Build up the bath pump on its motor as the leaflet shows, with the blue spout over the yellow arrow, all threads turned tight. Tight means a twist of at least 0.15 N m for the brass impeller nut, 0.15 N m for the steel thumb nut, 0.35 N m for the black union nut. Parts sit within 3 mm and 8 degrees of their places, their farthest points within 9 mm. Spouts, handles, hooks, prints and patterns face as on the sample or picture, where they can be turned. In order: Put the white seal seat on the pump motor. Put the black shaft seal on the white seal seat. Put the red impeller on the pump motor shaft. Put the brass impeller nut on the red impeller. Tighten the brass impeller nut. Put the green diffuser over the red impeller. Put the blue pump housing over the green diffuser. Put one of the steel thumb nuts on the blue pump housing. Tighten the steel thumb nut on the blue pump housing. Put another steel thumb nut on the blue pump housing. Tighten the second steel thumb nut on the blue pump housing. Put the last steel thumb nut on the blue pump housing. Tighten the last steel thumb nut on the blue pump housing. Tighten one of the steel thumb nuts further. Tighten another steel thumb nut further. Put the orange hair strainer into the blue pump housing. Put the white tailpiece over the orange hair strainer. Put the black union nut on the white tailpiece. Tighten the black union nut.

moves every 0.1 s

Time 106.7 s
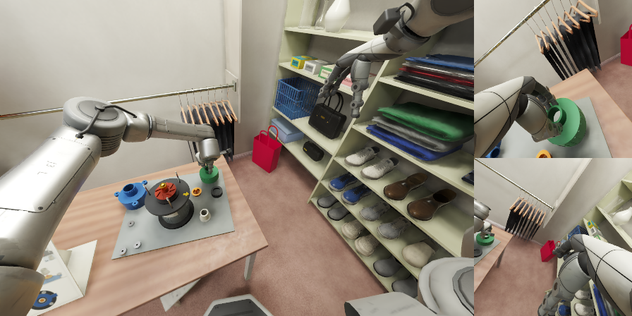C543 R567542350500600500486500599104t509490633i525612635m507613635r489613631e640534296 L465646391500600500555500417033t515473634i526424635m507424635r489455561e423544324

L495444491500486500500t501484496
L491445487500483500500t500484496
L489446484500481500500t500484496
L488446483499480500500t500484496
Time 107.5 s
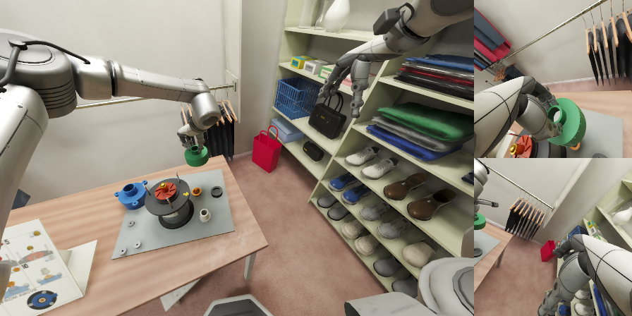C543 R567542350500600500486500599104t509490633i525612635m507613635r489613631e640534296 L456603379500600501589500454033t515473634i526425635m507424635r489453561e416517317

L472476460499480500500t500484496e481480486
L469487455499480500500t500484496
L467495452499480500500t500484496
L467498452499480500500t500484496
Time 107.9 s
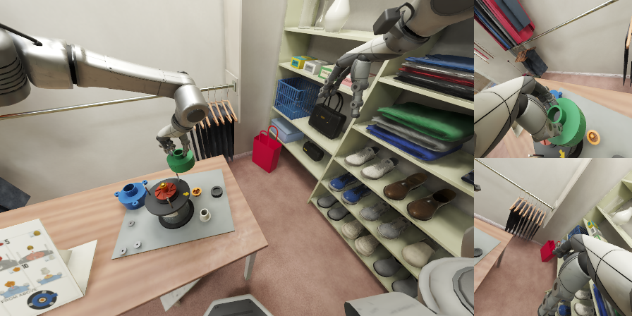C543 R567542350500600500486500599104t509490633i525612635m507613635r489613631e640534296 L447597364501600501597500477033t515473634i526425635m507424635r489453561e406510311

L468500454498481501500t500484496
L470501456498483501500t500484496
L476504465499489500500t500484496
L483506475499494500500t500484496
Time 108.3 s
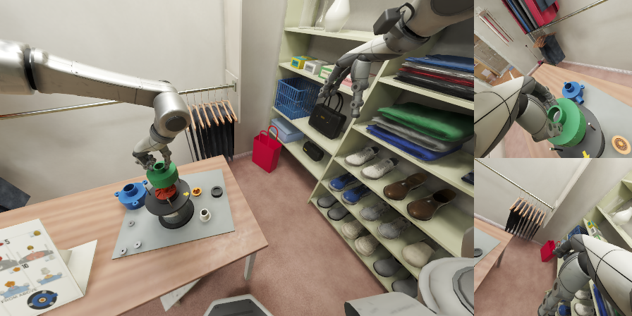C543 R567542350500600500486500599104t509490633i525612635m507613635r489613631e640534296 L435597346500600501600500501033t515473634i526425635m507424635r489453561e395509304

L491505487t500484496
Lt500484496
Lt500484496
Lt500484496
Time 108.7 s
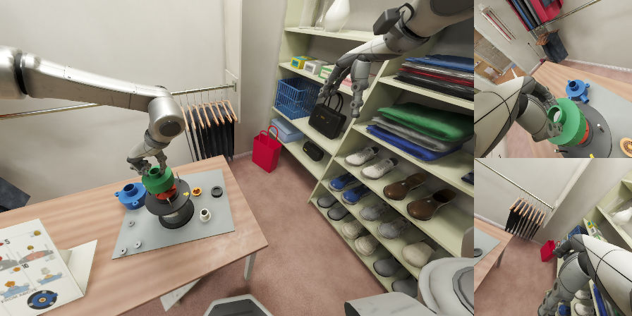C543 R567542351500600500486500599104t509490633i525612635m507613635r489613631e640534296 L432599342500600500600500504033t515473634i526425635m507424635r489453561e394509303

L499501498t500484496
L499509499t500484496
L500518500t500484496
L500523500t500484496
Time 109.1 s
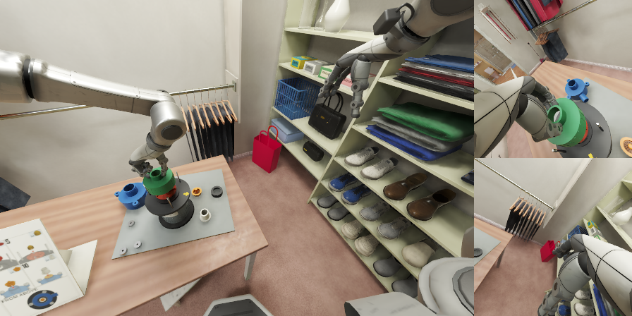C543 R567541350500600500486500599104t509490633i525612635m507613635r489613631e640534296 L432603342500600500600500504033t515473634i526425635m507424635r489453561e394512305

L500524500t500484496e506513509
L500524499t500484496
L499524498t500484496
L499523498t500484496
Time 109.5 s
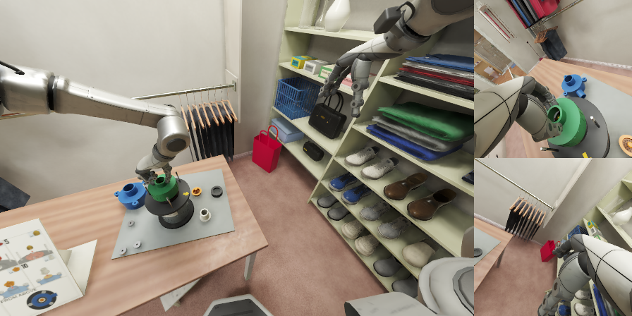C543 R567541350500600500486500599104t509490633i525612635m507613635r489613631e640534296 L432613342500600500600500504033t515473634i526425635m507424635r489453561e396517308

L499522498t500484496
L499513499t500484496
L499504499t500484496
Lt500484496
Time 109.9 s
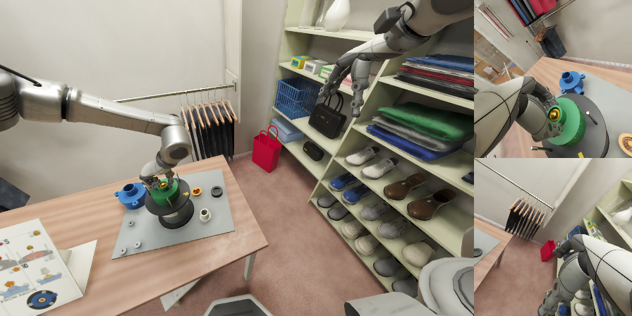C543 R567541350500600500486500599104t509490633i525612635m507613635r489613631e640534296 L432619342500600500600500504033t515474634i526425635m507424635r489453561e397521310

Lt500484496
Lt500488497i499506498m500506498
Lt500496499i500502499m500502499
Lt500501500i500499500m500499500
hold
Li500499500m500499500
Lt500501500i500499500m500499500
Lt500503500i500497500m500497500
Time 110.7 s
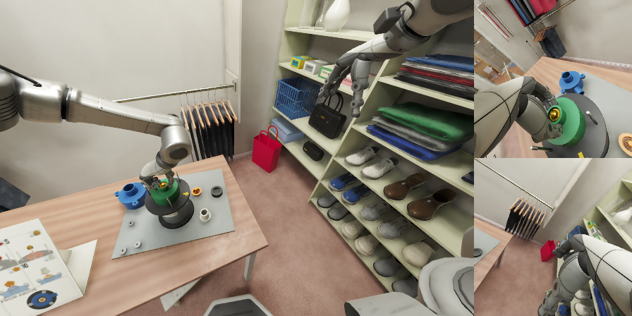C543 R567541350500600500486500599104t509490633i525612635m507613635r489613631e640534296 L432619342500600500600500504037t514476634i526423635m507422635r489453561e397521310

Lt499507500i500492500m500492500r500501503
Lt498510500i500490500m500490500r500502506
Lt499508500r500503507
Lr500502507
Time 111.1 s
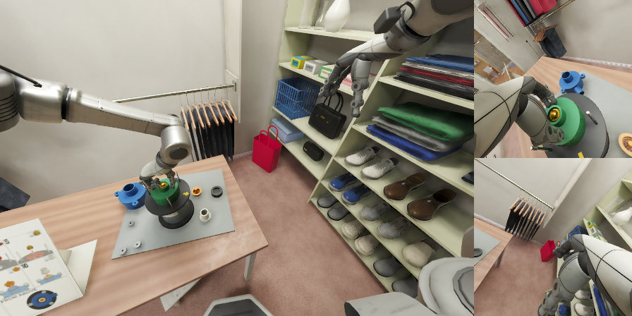C543 R567541350500600500486500599104t509490633i525612635m507613635r489613631e640534296 L432619342500600500600500504055t513485634i526414635m507413635r489456566e397521310

Lr500501505
L499497499
L498487499
L494476500r500500501
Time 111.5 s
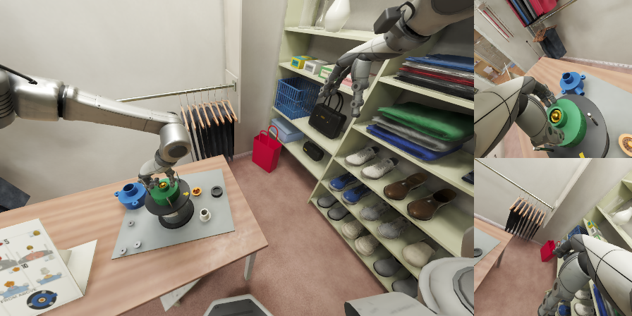C543 R567541350500600500486500599104t509490633i525612635m507613635r489613631e640534296 L432616342500600500600500504058t513486634i526413635m507412635r489457571e396520309

L479474504500497500500
L462480510500493500500
L449489514500490500500
L444496516500488500500e479502485
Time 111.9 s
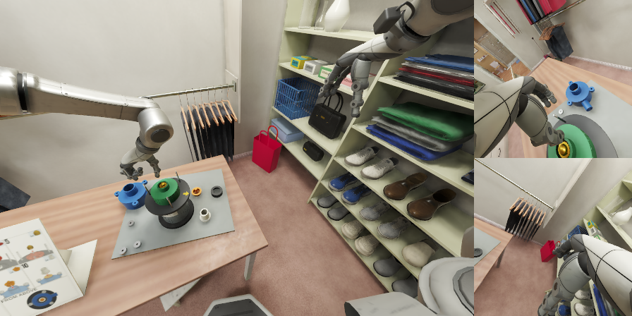C543 R567541351500600500486500599104t509490633i525612635m507613635r489613631e640534296 L416609347500600500599500515058t513486634i526413635m507412635r489457571e388516302

L444500516500487500500e482503487
L445501515501487500500
L446506515501488501500
L447513515501488501500
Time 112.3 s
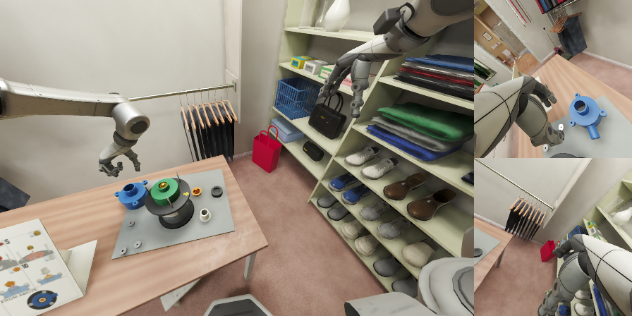C543 R567541350500600500486500599104t509490633i525612635m507613635r489613631e640534296 L393611354501600500595500532058t513486634i526413635m507412635r489457571e381518297

L453526513500487501500
L460537511500487501500
L471545508501488501500
L480548505501489500500
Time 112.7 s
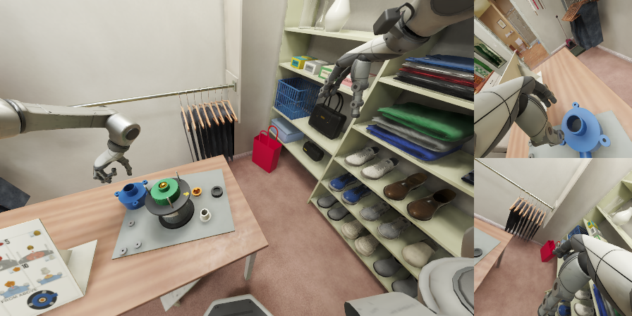C543 R567541350500600500486500599104t509490633i525612635m507613635r489613631e640534296 L378627358500600499587500549058t513486634i526413635m507412635r489457571e380530300

L490542502501493500500
L497532500501496501500
L501517499
L501506499
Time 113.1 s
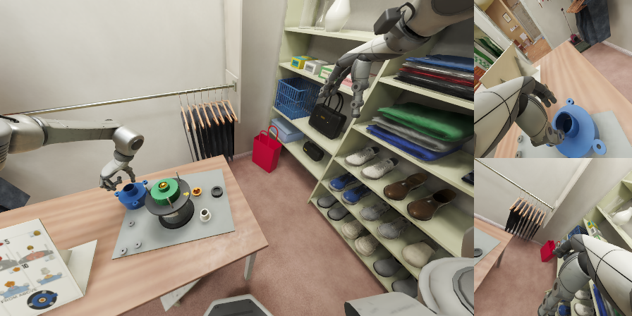C543 R567541350500600500486500599104t509490633i525612635m507613635r489613631e640534296 L376638359500600500584500554058t513486634i526413635m507412635r489457571e381540303

hold
hold
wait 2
L501499499
hold
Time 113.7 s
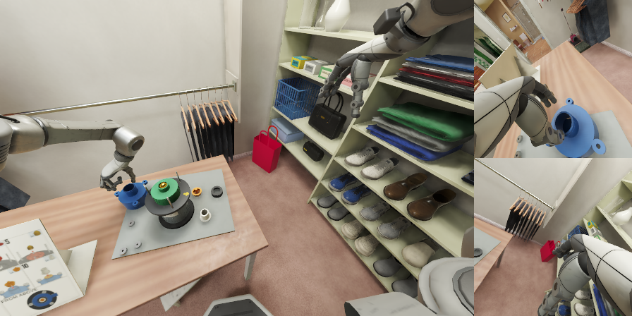C543 R567541350500600500486500599104t509490633i525612635m507613635r489613631e640534296 L377638359500600500584500554058t513486634i526413635m507412635r489457571e382540303

hold
hold
L502509501
L503520502
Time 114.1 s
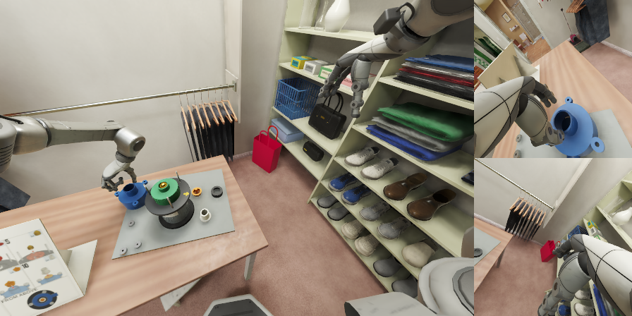C543 R567541350500600500486500599104t509490633i525612635m507613635r489613631e640534296 L377641360500600500584500554058t513486634i526413635m507412635r489457571e382541304

L502525502
L501523500
L500514499
hold
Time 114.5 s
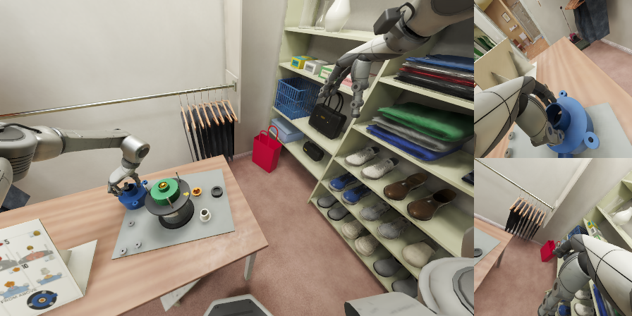C543 R567541350500600500486500599104t509490633i525612635m507613635r489613631e640534296 L378649360500600500584500554058t513486634i526413635m507412635r489457571e384548305

hold
hold
Lt500498501i500502501m500501501
Lt501494501i500505501m500505501
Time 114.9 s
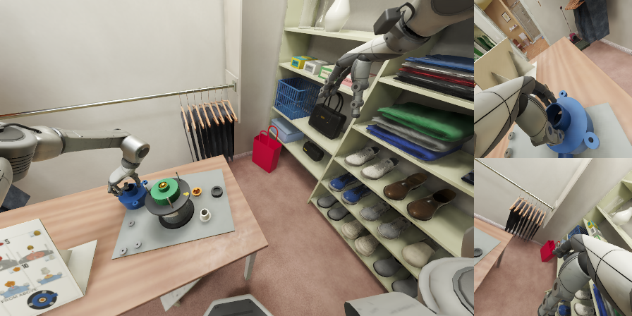C543 R567541350500600500486500599104t509490633i525612635m507613635r489613631e640534296 L378648360500600500584500554057t513485634i526413635m507412635r489457571e384548306

Lt501491500i500509500m500508500
Lt502490500i500505500m500510500
Lt500501500i500506500m500506500
Lt500494499i499504499m500503499
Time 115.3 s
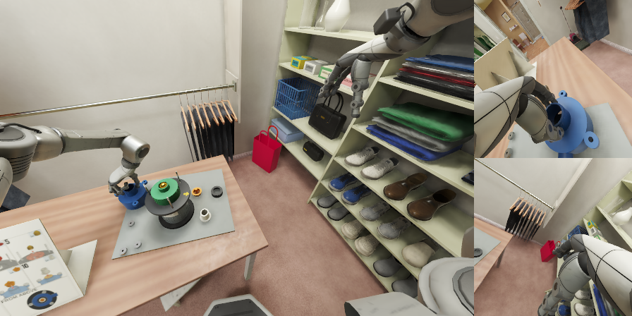C543 R567541350500600500486500599104t509490633i525612635m507613635r489613631e640534296 L378648360500600500584500554047t513482635i526420636m507419636r489457571e384548306

L500499499t501480496i499510498m499508497r500500497
Lt503466491i498514497m499512496
Lt503464489i498516496m499515495r500500497
Lt503464489i498518496m500517495r500500497
